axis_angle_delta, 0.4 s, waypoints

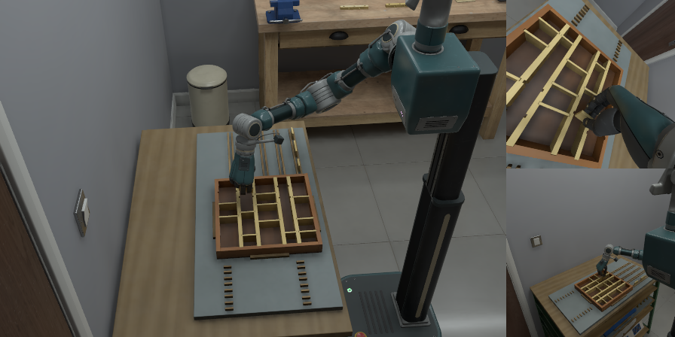R 541 -59 918, 5 -30 -95, 15 94 -29, 1, tips 15 39 125, 23 56 125, 6 54 126, -10 43 56, -22 42 51. Base. Camera 574 1251 2147, -3 -75 -66, -100 6 -2

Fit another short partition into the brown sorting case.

position: 0.2 0.4 -0.2; rotation: 0.43 -0.69 0.58 0.5; gripper: 0.0; thumb: 0.2 1.8 -0.7; index: -0.2 -0.8 -0.3; middle: -0.1 -1.0 -0.5; ring: 0.0 0.0 0.0; little: 0.1 -0.1 0.1
base: 0.0 0.0 0.0
